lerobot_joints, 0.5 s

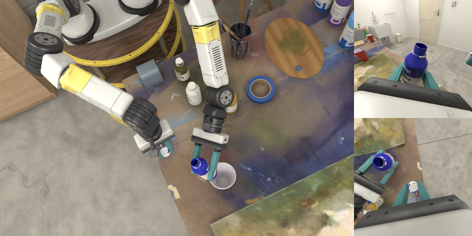R joints 10 53 50 65 -50 75 -146, 752 -23 269, 16 3 -99, 6 -100 -3, 29. L joints 14 50 13 86 94 29 25, 859 58 214, 69 -59 -42, -72 -63 -30, 53. Camera 1140 37 1517, -36 2 -93, 40 91 -14
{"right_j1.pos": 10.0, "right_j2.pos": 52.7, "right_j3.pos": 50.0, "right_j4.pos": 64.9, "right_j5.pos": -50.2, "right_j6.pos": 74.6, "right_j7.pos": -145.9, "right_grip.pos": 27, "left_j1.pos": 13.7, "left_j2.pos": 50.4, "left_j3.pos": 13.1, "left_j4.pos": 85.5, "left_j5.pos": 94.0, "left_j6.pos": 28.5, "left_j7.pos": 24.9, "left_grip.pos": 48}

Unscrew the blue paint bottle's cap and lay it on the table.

{"right_j1.pos": 10.1, "right_j2.pos": 58.8, "right_j3.pos": 46.3, "right_j4.pos": 73.5, "right_j5.pos": -53.4, "right_j6.pos": 66.4, "right_j7.pos": -139.7, "right_grip.pos": 18, "left_j1.pos": 4.1, "left_j2.pos": 50.0, "left_j3.pos": -7.2, "left_j4.pos": 69.8, "left_j5.pos": 57.6, "left_j6.pos": 39.7, "left_j7.pos": 63.3, "left_grip.pos": 44}
